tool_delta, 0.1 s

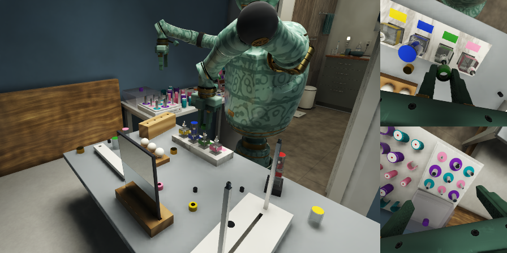R -153 220 1370, 1 100 0, -13 0 -99, 110. L 63 348 797, -1 100 0, 77 1 -63, 24. Base. Camera 1275, 1 41 91, 100 -2 0

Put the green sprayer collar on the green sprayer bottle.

R500500500 L503499503500500500490 B500500500
